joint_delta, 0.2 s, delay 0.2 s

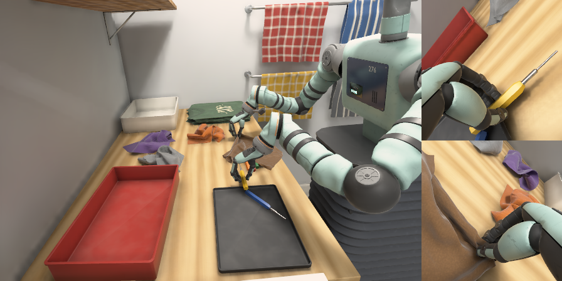R joints 13 37 -7 123 54 -98 62, 460 -278 805, 1 6 -100, 100 -5 0, 0, tips 14 32 106, 18 44 106, 6 44 106. L joints 56 37 -58 112 56 -105 107, 495 66 813, 1 -1 -100, -100 3 -1, 11, tips 13 -28 104, 18 -51 105, 3 -52 105. Torso joints 209. Base. Camera 619 715 1258, -4 -90 -43, -100 6 -5

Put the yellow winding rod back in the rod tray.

Rt504536481i497477488m498488493 L495520509513508504491489t501488496i499509497m500504498 B500500500
